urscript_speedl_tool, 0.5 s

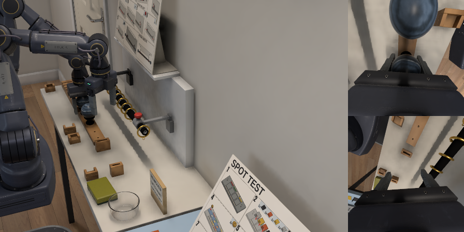R -257 763 1501, 0 100 0, 60 0 80, 82. L -387 916 1777, 0 100 0, -92 0 -40, 59. Base. Camera 954, -1 47 88, 100 2 0

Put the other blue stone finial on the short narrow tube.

speedl(in_tool([0.000, 0.000, 0.000, 0.00, 0.00, 0.00]), a=5) # right
rq_move(64) # right
speedl(in_tool([-0.001, 0.001, -0.080, -0.01, 0.02, 0.00]), a=5) # left
rq_move(139) # left
set_base([0.000, 0.000, 0.000])
